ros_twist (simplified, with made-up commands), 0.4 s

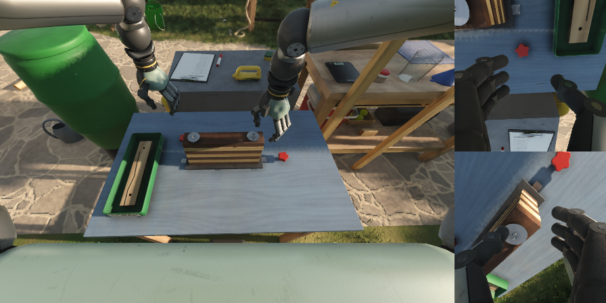R 520 -137 211, 0 1 -100, -68 -74 -1, 56, tips 0 -38 145, 23 36 146, 0 36 146, -23 36 147. L 602 232 241, 0 0 -100, 12 99 0, 55, tips 0 37 145, 23 -36 147, 0 -36 147, -23 -36 147. Base. Head 0 56. Camera 127 0 656, 56 0 -83, 0 -100 0

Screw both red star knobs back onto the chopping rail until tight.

right_twist: {linear: {x: 0.006, y: -0.209, z: -0.051}, angular: {x: -0.02, y: -0.02, z: 1.11}}
right_gripper: {position: 0.057}
right_thumb: {thumb_x: 0.000, thumb_y: 0.000, thumb_z: 0.000}
right_index: {index_x: 0.000, index_y: 0.000, index_z: 0.000}
right_middle: {middle_x: 0.000, middle_y: 0.000, middle_z: 0.000}
right_ring: {ring_x: 0.000, ring_y: 0.000, ring_z: 0.000}
left_twist: {linear: {x: 0.055, y: -0.059, z: -0.161}, angular: {x: -0.01, y: 0.00, z: -0.06}}
left_gripper: {position: 0.056}
left_thumb: {thumb_x: 0.000, thumb_y: 0.000, thumb_z: 0.000}
left_index: {index_x: 0.000, index_y: 0.000, index_z: 0.000}
left_middle: {middle_x: 0.000, middle_y: 0.000, middle_z: 0.000}
left_ring: {ring_x: 0.000, ring_y: 0.000, ring_z: 0.000}
cmd_vel: {linear: {x: 0.000, y: 0.000}, angular: {z: 0.000}}
head: {pan: 0.00, tilt: 0.00}
